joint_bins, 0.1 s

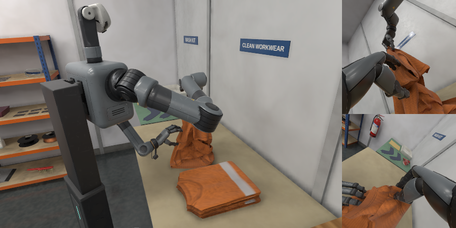R joints 35 58 -39 123 64 -58 6, 538 -88 358, 6 7 -100, 57 81 9, 2, tips 15 33 125, 24 51 125, 6 52 126, -13 49 122. L joints 30 22 -98 71 -85 -83 138, 445 -65 183, 89 -31 -34, -33 10 -94, 74, tips 17 -1 124, 28 -93 125, 6 -91 125, -16 -90 121. Torso joints 857. Base. Camera -320 -872 791, 61 69 -38, 73 -68 -6

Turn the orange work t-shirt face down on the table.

128 128 128 128 128 128 128 0 128 128 128 128 128 128 128 128 128 128 128 128 128 128 128 127 128 128 128 178 128 127 128 128 128 128 128 129 128 128 129 128 128 128 128 128
